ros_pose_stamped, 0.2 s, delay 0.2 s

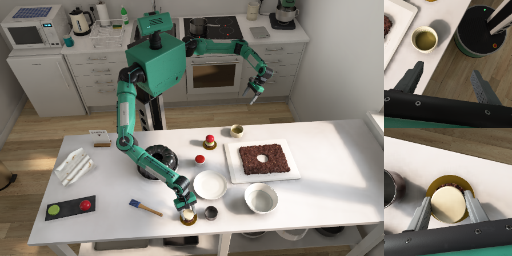R 786 -458 39, 33 -10 -94, -32 -95 -1, 55. L 547 335 220, -19 -46 -87, -92 40 -1, 80. Base. Camera 1311 -909 1443, -50 47 -73, 71 71 -2
right_pose: {position: {x: 0.7855, y: -0.4584, z: 0.0389}, orientation: {x: 0.972, y: -0.158, z: 0.172, w: 0.024}}
right_gripper: {position: 0.0545}
left_pose: {position: {x: 0.5473, y: 0.3351, z: 0.2205}, orientation: {x: 0.529, y: -0.808, z: 0.146, w: 0.213}}
left_gripper: {position: 0.0802}
base: {forward: 0.0000, left: 0.0000, turn_left: 0.000}

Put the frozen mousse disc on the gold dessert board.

right_pose: {position: {x: 0.7846, y: -0.4585, z: 0.0329}, orientation: {x: 0.972, y: -0.158, z: 0.172, w: 0.024}}
right_gripper: {position: 0.0528}
left_pose: {position: {x: 0.5471, y: 0.3351, z: 0.2206}, orientation: {x: 0.529, y: -0.808, z: 0.146, w: 0.214}}
base: {forward: 0.0000, left: -0.0001, turn_left: 0.000}
